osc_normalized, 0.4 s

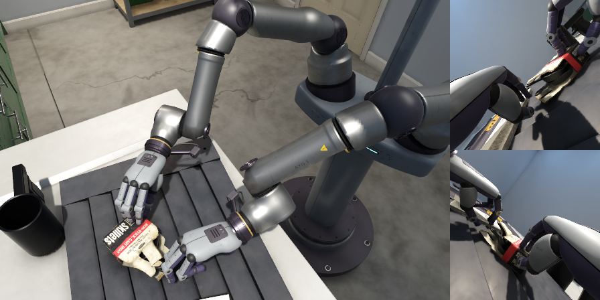R 768 -179 71, 58 30 -76, 67 35 65, 22, tips 17 32 136, 24 71 138, 5 71 137, -13 67 133. L 784 -20 57, 62 -5 -78, -74 30 -60, 21, tips 17 -33 137, 24 -70 138, 6 -70 138, -11 -30 88. Camera 885 215 745, -45 -46 -77, -72 70 1

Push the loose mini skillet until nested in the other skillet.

[0.000, 0.000, 0.000, 0.000, 0.000, 0.000, 0.86, 0.000, 0.000, 0.000, 0.000, 0.000, 0.000, 0.000, 0.000, 0.000, 0.000, 0.000, 0.000, 0.030, 0.008, 0.140, 0.000, 0.000, 0.000, 0.61, 0.000, 0.000, 0.000, 0.000, 0.000, 0.000, 0.000, 0.000, 0.000, 0.000, 0.000, 0.000]
